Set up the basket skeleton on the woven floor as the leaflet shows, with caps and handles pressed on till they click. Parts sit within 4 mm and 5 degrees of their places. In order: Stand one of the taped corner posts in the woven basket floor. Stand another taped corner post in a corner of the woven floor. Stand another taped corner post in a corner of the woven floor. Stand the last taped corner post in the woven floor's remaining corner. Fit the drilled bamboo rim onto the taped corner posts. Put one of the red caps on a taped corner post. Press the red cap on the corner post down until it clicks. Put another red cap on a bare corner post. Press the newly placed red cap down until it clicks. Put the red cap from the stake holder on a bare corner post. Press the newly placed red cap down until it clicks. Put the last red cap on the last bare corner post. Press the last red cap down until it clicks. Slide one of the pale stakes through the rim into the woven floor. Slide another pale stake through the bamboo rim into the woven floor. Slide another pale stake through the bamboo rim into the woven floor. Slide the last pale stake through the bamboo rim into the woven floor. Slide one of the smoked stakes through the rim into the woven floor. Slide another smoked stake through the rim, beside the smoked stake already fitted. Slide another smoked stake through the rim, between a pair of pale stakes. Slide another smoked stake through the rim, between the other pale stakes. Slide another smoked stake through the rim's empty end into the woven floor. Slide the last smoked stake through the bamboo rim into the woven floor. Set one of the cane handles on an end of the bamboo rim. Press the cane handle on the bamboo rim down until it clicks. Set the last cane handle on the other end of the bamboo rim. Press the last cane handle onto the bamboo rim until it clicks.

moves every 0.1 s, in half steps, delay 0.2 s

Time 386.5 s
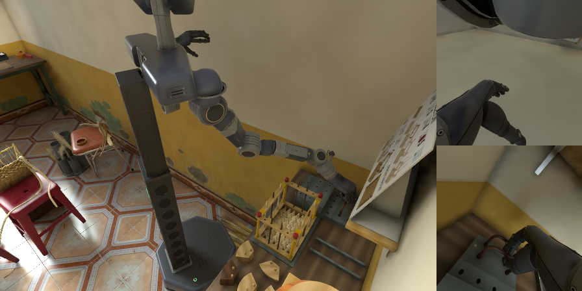C538 R633724434520597484575474439006t515536625i524557626m506557626r490541566l478539560e526661457 L477597574582545536443573538096t515512623i521394624m504394625r487393622l472396602e428667561

Rt501509497i499496498m500498498r500500498l500500499
Rt501515495i499494498m499496497r500500497l501500497
Rt501515494i499493497m499494497
R498494497t501515495i498492497m499493497r500500497
R496474498500502500500r500500497l501501497
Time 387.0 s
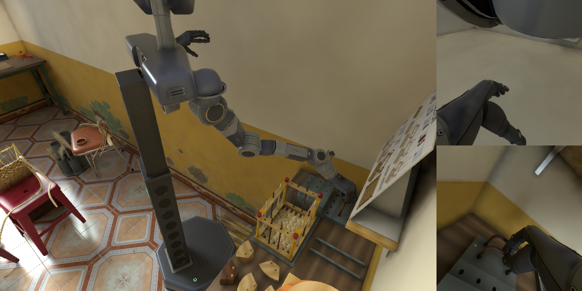C538 R633724434520597484575474439004t515537624i524556626m506557625r490540564l479539557e526661457 L477597574582545536443573538096t515512623i521394624m504394625r487393622l472396602e428667561

R493452497500504500500e492496521
R486430492500514500500r500500497e489492531
R475412487500526500500t502514495r500500497l500500498
R469402484500532500500
R466400484500534500500r499501497l500500498
